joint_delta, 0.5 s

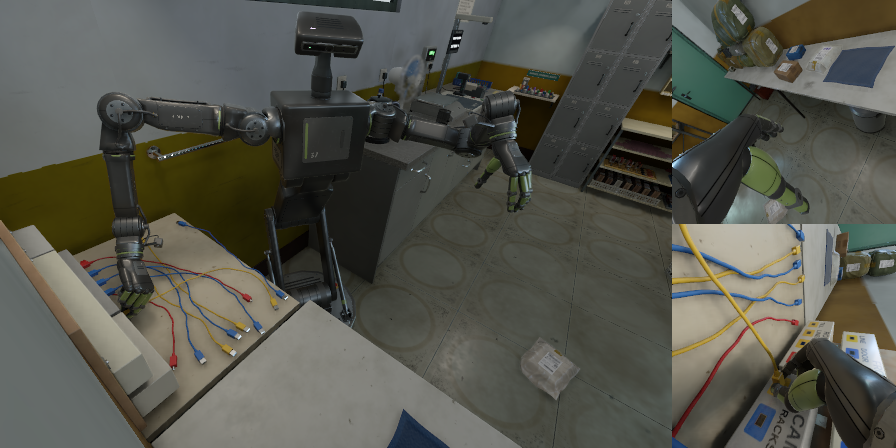R joints 8 102 -76 96 -88 -27 125, 290 -619 56, 36 -58 -73, 77 63 -12, 1, tips 20 37 123, 16 60 126, 7 45 63, -11 44 55, -22 42 50. L joints 76 58 -41 106 67 -98 35, 498 316 390, 0 0 -100, -100 0 0, 96, tips 15 12 123, 21 -106 124, 4 -106 125, -13 -107 122, -28 -104 102. Torso joints 452. Base. Camera 948 -364 763, -72 36 -59, 39 92 9

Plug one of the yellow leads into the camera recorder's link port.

R507488466521632411457499t501532484i507465482m500500500r500500500l501500500 B500500500
